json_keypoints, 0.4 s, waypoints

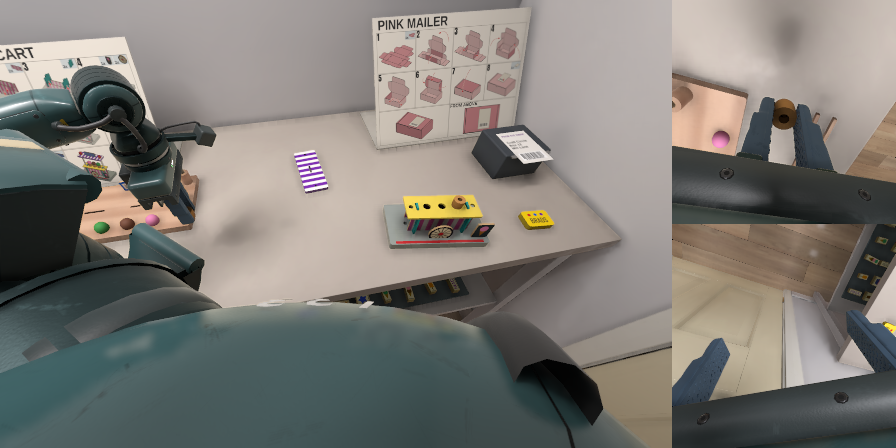R 331 -336 1142, 0 0 -100, 30 95 0, 110. L 226 432 900, 0 -1 -100, -69 -72 0, 20. Base. Head 31 53. Camera 93 38 1277, 52 31 -80, 51 -86 0
{"right": {"points": [330.4, -335.7, 1262.5, 311.2, -397.6, 1142.4, 349.8, -273.5, 1142.6]}, "left": {"points": [225.8, 432.9, 1020.4, 212.2, 417.8, 900.5, 239.6, 446.4, 900.3]}, "base": [0.0, 0.0, 0.000], "head": [0.535, 0.920]}

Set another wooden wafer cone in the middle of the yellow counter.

{"right": {"points": [330.8, -335.3, 1262.6, 311.7, -397.4, 1142.6, 350.2, -273.2, 1142.6]}, "left": {"points": [310.9, 308.8, 1028.7, 296.9, 296.7, 908.8, 323.6, 320.4, 908.6]}, "head": [0.534, 0.918]}
